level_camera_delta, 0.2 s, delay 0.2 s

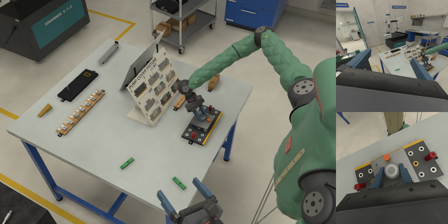R 163 1418 1251, 48 77 -41, -65 0 -76, 39. L 10 798 442, -53 7 85, 82 30 49, 110. Base. Camera 1491, -2 74 67, 100 3 0

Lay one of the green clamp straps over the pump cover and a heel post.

R500502500500500500514 L500500500500500500500 B500500500
